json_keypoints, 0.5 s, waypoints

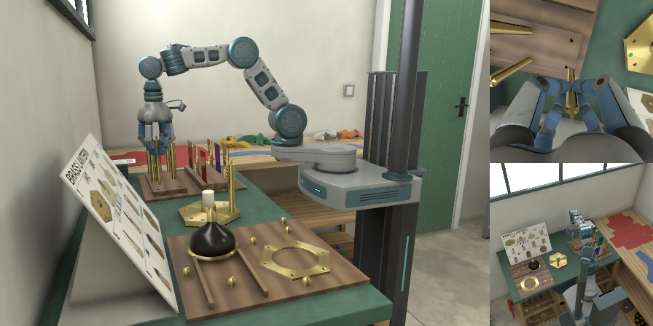R 639 -145 167, 0 -1 -100, 48 88 -1, 12, tips 0 -15 156, 15 0 157, 0 16 157, -15 0 157. Base. Camera 693 1013 394, -28 -93 -24, -96 30 -1
{"arm": {"points": [639.6, -144.6, 287.1, 631.8, -159.2, 167.1, 646.9, -131.3, 167.0], "thumb": [0.0, -14.6, 156.3], "index": [15.0, 0.0, 157.0], "middle": [0.0, 16.0, 156.7], "ring": [-15.3, 0.0, 157.0]}, "base": [0.0, 0.0, 0.000]}

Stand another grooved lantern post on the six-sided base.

{"arm": {"points": [563.9, 25.5, 355.9, 554.5, 20.1, 235.9, 572.0, 29.9, 235.8], "thumb": [0.0, 2.2, 146.4], "index": [-12.0, -1.0, 139.0], "middle": [0.0, -9.4, 140.3], "ring": [12.7, -1.0, 139.0]}}
